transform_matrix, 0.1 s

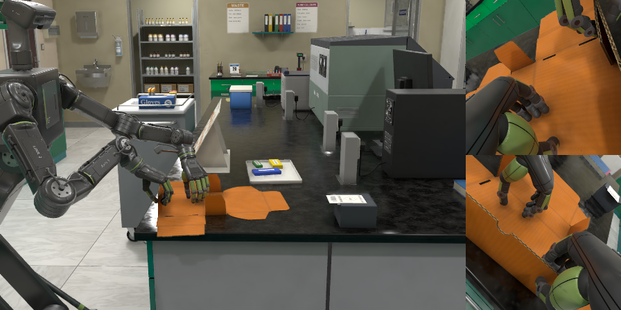R 437 -94 49, 3 1 -100, 99 17 3, 5, tips 15 44 118, 20 63 123, 4 65 123, -12 70 122, -28 71 109. L 550 22 17, 0 -1 -100, -41 91 -1, 36, tips 16 -23 123, 20 -73 125, 4 -74 125, -12 -76 122, -27 -78 109. Base. Camera 569 -1660 600, 8 97 -25, 100 -8 -1
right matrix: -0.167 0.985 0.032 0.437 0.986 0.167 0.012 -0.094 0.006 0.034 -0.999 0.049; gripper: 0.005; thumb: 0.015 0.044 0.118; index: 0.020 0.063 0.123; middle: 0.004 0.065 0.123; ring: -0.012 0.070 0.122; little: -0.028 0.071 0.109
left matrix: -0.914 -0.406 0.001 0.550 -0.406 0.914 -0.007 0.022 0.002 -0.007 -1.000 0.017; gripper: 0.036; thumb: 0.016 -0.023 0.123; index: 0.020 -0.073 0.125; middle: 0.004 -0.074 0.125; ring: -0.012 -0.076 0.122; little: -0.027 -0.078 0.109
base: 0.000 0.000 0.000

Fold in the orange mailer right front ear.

right matrix: -0.171 0.985 0.033 0.434 0.985 0.171 0.017 -0.089 0.011 0.035 -0.999 0.049; gripper: 0.000; thumb: 0.017 0.056 0.114; index: 0.020 0.048 0.119; middle: 0.004 0.058 0.122; ring: -0.012 0.063 0.122; little: -0.028 0.065 0.109
left matrix: -0.914 -0.406 -0.005 0.546 -0.406 0.914 -0.002 0.025 0.006 0.001 -1.000 0.004; gripper: 0.040; thumb: 0.015 -0.020 0.124; index: 0.021 -0.074 0.125; middle: 0.004 -0.075 0.126
